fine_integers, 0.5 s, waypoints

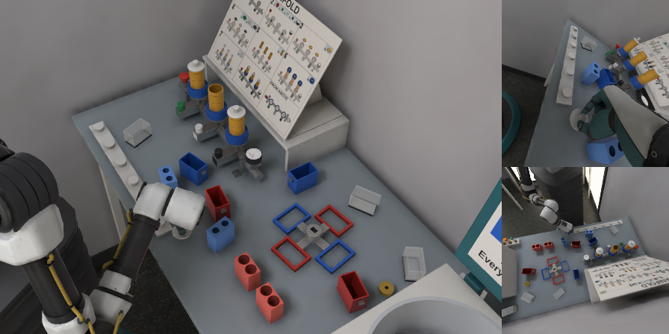R 341 -211 59, 0 0 -100, 77 64 -1, 3, tips 15 34 124, 16 60 125, 6 44 68, -10 40 60, -21 39 55. Base. Camera -292 -764 1186, 58 33 -74, 50 -87 0
34051,-21144,5856,-13300,-28447,90,250,1539,3423,12376,1640,5969,12501,598,4378,6839,-967,3995,6039,-2054,3901,5486,0,0,0

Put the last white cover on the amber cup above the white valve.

43047,-17880,12885,-14553,-27794,122,0,1632,4392,12088,1763,5024,12199,603,4385,6303,-956,4104,5641,-2061,4005,5223,0,20,-6
